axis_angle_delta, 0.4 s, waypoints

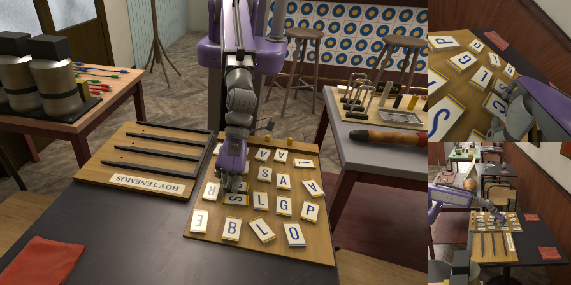R 615 165 13, -5 0 -100, 100 7 -5, 22, tips 16 20 106, 16 77 106, 6 36 87, -9 32 78, -18 32 70. Base. Camera 1177 249 545, -80 -21 -57, -28 96 3

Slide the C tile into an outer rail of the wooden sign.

position: 1.0 0.1 -0.6; gripper: 2.2; thumb: 0.0 0.0 0.0; index: 0.0 0.0 0.0; middle: 0.0 0.0 0.0; ring: 0.0 0.0 0.0; little: 0.1 0.0 0.0
base: 0.0 0.0 0.0
